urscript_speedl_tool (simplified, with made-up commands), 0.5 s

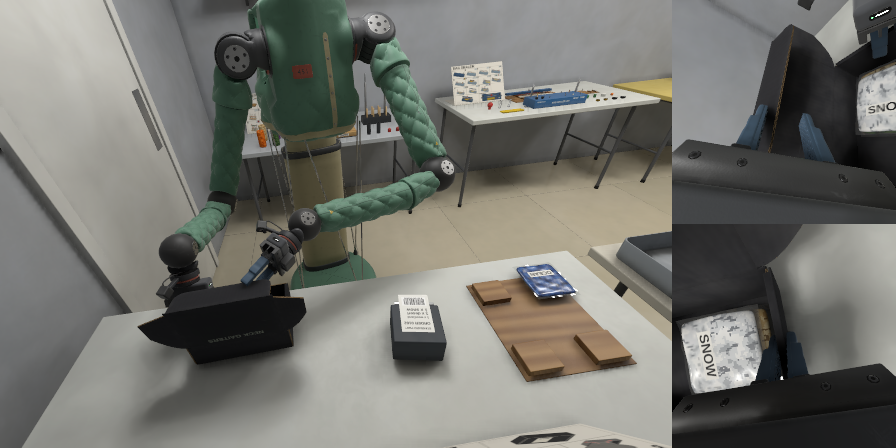R -422 653 498, 7 91 -41, -99 0 -17, 9. L -241 505 491, -58 22 -78, -6 95 31, 43. Base. Camera 709, -5 58 82, 100 8 0

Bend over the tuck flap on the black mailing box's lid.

right: speedl(in_tool([0.000, 0.000, 0.000, 0.00, 0.00, 0.00]), a=5)
right: rq_move(255)
left: speedl(in_tool([0.026, -0.031, -0.027, -0.25, -0.01, -0.25]), a=5)
left: rq_move(140)
set_base([0.000, 0.000, 0.000])
